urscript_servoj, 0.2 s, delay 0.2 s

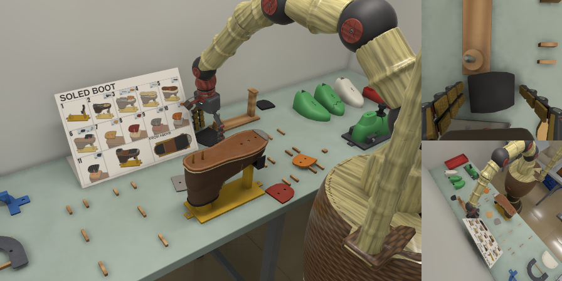R joints -3 48 31 59 -10 42 99, 738 2 19, 1 -12 -99, -100 -3 -1, 116. Torso joints 299. Base. Camera -251 759 835, 66 -50 -56, -60 -80 2
servoj([-0.0480, 0.8387, 0.5451, 1.0300, -0.1785, 0.7249, 1.7256])
rq_move(31)
set_torso([0.299])
set_base([0.000, 0.000, 0.0000])

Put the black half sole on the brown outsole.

servoj([-0.0475, 0.8363, 0.5470, 1.0321, -0.1746, 0.7184, 1.7230])
rq_move(77)
set_base([0.000, 0.000, -0.0001])
